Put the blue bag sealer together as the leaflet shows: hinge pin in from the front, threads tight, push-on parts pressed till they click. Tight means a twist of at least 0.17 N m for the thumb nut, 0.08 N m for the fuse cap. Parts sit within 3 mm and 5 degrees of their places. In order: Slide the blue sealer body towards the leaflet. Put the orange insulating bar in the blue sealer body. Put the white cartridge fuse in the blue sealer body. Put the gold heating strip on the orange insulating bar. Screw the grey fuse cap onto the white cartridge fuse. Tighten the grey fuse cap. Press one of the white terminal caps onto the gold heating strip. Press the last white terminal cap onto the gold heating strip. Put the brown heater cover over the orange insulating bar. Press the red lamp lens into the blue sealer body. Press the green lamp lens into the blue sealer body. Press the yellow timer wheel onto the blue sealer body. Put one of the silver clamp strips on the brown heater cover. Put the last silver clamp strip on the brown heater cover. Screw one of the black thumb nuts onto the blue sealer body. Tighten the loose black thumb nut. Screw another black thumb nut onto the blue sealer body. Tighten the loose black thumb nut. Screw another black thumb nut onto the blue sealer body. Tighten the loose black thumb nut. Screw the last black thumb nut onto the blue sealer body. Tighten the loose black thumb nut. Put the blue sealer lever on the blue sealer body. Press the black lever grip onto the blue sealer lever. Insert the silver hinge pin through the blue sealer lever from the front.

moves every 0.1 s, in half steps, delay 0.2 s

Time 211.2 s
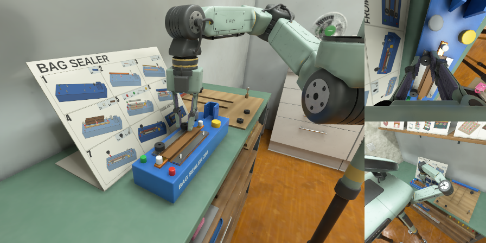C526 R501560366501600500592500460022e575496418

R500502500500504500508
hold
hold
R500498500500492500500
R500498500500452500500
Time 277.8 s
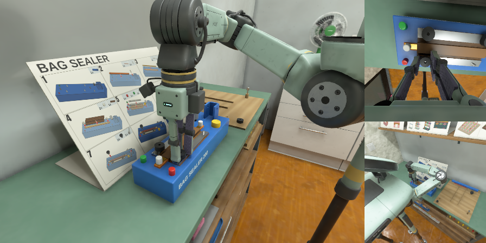C526 R498561333501600500559499580024e542501411

R497500503500600500500e501504502
R498500501500580500500e499506502
R498502499500542500500
hold
hold
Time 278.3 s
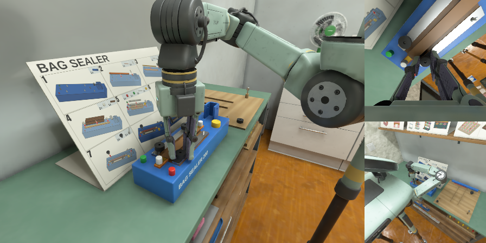C526 R498561333501600500597499522023e542501411

R496502499500532500500
R496502499500556500500
R496502501500546500500
hold
hold
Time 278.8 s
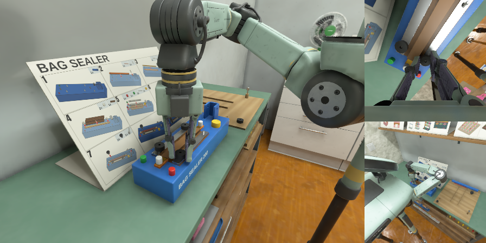C526 R498561333501600500600499496022e543497410

hold
R497500503500502500510
R497500503500502500509
hold
hold
R500494500
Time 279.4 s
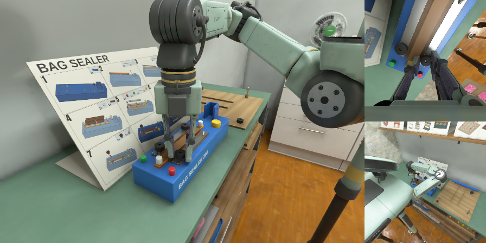C526 R498561333501600499600499494030e544497411

R500478500e500498500
R505456505500490500500
R516436519500472500500
R526442534500450500503
R537464546500432500500e537544531
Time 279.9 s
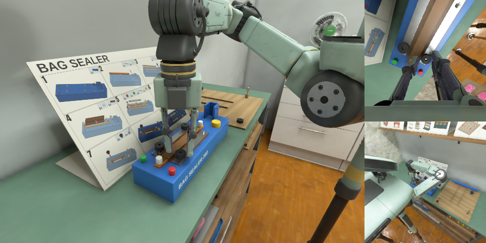C526 R498554334501600500600499499031e546496411

R543486554500422500500e544556535
R547498557502416501500e566534531
R547502555502416499500e581508523
R548502557501416498500e591502515
R547500557501416498500e596504514
